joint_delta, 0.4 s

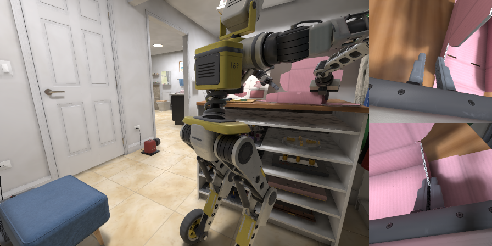R joints 107 45 -123 108 -137 47 84, 574 -189 885, 73 7 -68, 10 -99 0, 3. L joints 79 25 -64 49 -69 71 -60, 637 100 941, 18 -74 -64, -97 -25 1, 20. Torso joints 329. Base. Camera -551 -475 957, 54 81 -22, 83 -56 -2

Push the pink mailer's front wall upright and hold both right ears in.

R502514496480521481467497 L558424437413427498578500
